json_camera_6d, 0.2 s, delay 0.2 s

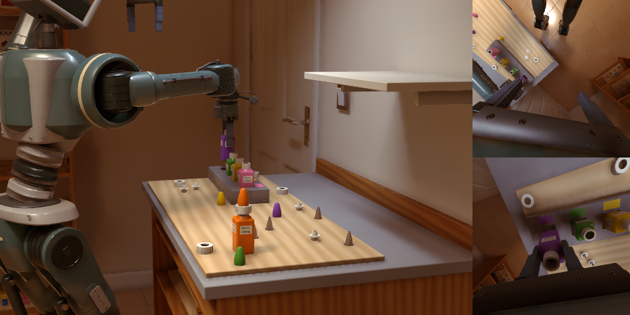R -27 -52 2041, -1 98 18, 22 18 -96, 39. L -279 -398 1949, 0 98 18, -77 -12 63, 110. Base. Camera 1320, 0 -98 -18
{"right": {"position": [-0.027, -0.052, 2.041], "rotation": [0.975, -0.033, 0.221, 0.223, 0.181, -0.958], "gripper": 0.039}, "left": {"position": [-0.279, -0.398, 1.949], "rotation": [-0.644, 0.137, -0.753, -0.765, -0.118, 0.633], "gripper": 0.110}, "base": [0.000, 0.000, 0.000]}

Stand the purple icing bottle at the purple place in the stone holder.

{"right": {"position": [-0.026, -0.030, 2.050], "rotation": [0.973, -0.042, 0.226, 0.230, 0.178, -0.957], "gripper": 0.035}, "left": {"position": [-0.279, -0.398, 1.949], "rotation": [-0.644, 0.137, -0.753, -0.765, -0.117, 0.633], "gripper": 0.110}, "base": [0.000, 0.000, 0.000]}
